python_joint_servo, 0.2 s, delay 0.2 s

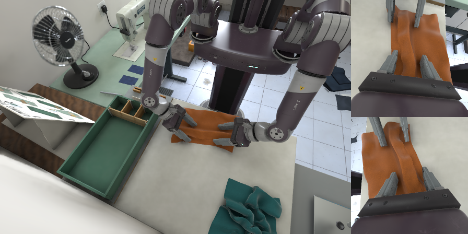R joints 7 51 17 85 -121 -54 -146, 488 -86 20, -2 70 -72, 100 3 -1, 66. L joints 1 29 59 65 -114 -54 -144, 456 30 20, 0 -74 -67, -100 -1 1, 61. Torso joints 697. Base. Camera 814 15 657, -49 -25 -84, -39 92 -4
right.servo_j([0.122, 0.895, 0.297, 1.484, -2.116, -0.939, -2.551])
right.gripper.move(0.066)
left.servo_j([0.016, 0.503, 1.021, 1.126, -1.982, -0.944, -2.509])
left.gripper.move(0.061)
torso.move(0.697)
base.move(0.000, 0.000, 0.000)

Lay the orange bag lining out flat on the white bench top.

right.servo_j([0.123, 0.886, 0.310, 1.500, -2.103, -0.929, -2.573])
right.gripper.move(0.081)
left.servo_j([0.012, 0.486, 1.036, 1.144, -1.980, -0.929, -2.515])
left.gripper.move(0.080)
